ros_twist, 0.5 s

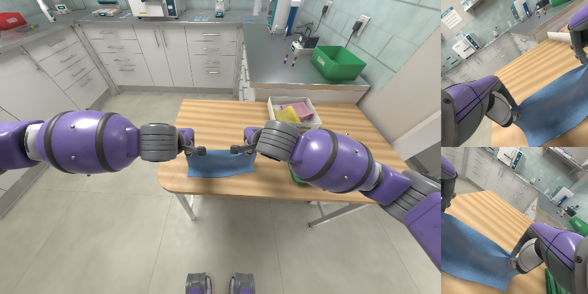R 469 -92 897, 5 3 -100, 100 0 5, 0, tips 15 38 123, 16 57 124, 7 45 63, -10 43 55. L 465 100 896, 5 -4 -100, -100 0 -5, 0, tips 15 -39 123, 16 -57 124, 7 -45 63, -10 -43 55. Base. Head 0 52. Camera 160 0 1311, 62 0 -78, 0 -100 0

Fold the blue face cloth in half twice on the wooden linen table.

right_twist: {linear: {x: -0.075, y: -0.001, z: 0.048}, angular: {x: -0.01, y: -0.04, z: 0.00}}
right_gripper: {position: 0.000}
right_thumb: {thumb_x: 0.000, thumb_y: 0.000, thumb_z: 0.000}
right_index: {index_x: 0.000, index_y: 0.000, index_z: 0.000}
right_middle: {middle_x: 0.000, middle_y: 0.000, middle_z: 0.000}
right_ring: {ring_x: 0.000, ring_y: 0.000, ring_z: 0.000}
left_twist: {linear: {x: -0.068, y: 0.001, z: 0.048}, angular: {x: 0.00, y: -0.05, z: 0.00}}
left_gripper: {position: 0.000}
left_thumb: {thumb_x: 0.000, thumb_y: 0.000, thumb_z: 0.000}
left_index: {index_x: 0.000, index_y: 0.000, index_z: 0.000}
left_middle: {middle_x: 0.000, middle_y: 0.000, middle_z: 0.000}
left_ring: {ring_x: 0.000, ring_y: 0.000, ring_z: 0.000}
cmd_vel: {linear: {x: 0.000, y: 0.000}, angular: {z: 0.000}}
head: {pan: 0.00, tilt: 0.00}
